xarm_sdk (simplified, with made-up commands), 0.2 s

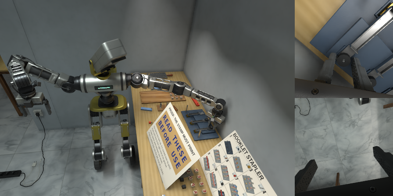R 317 -340 324, 0 0 -100, 0 100 0, 110. L 301 735 56, 0 0 -100, -84 -54 0, 31. Base. Camera 1097 106 1009, -77 14 -63, 16 99 4
right.set_servo_cartesian([317.3, -340.2, 324.1, 180.0, 0.0, -180.0])
right.set_gripper_position(850)
left.set_servo_cartesian([301.0, 735.1, 56.0, 180.0, 0.2, -57.4])
left.set_gripper_position(242)
base.move(0.0, 0.0, 0.0)

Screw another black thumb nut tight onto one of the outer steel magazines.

left.set_servo_cartesian([301.0, 735.1, 53.0, 180.0, 0.2, -50.9])
left.set_gripper_position(188)
